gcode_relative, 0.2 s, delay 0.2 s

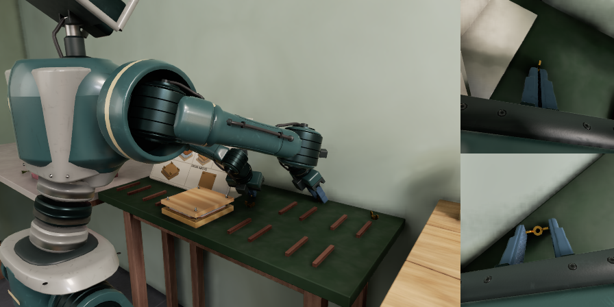R 664 -258 18, 52 -27 -81, -46 -89 0, 34. L 549 -66 21, 66 19 -72, 26 -97 -1, 2. Base. Camera -314 -694 434, 74 62 -25, 64 -77 -2

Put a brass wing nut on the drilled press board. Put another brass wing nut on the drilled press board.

T1 G91 G1 X0.1 Y0.2 Z14.4 A0.0 B0.0 C0.0 S24.5
T2 G91 G1 X0.1 Y0.1 Z14.5 A0.0 B-0.1 C-0.5 S0.0
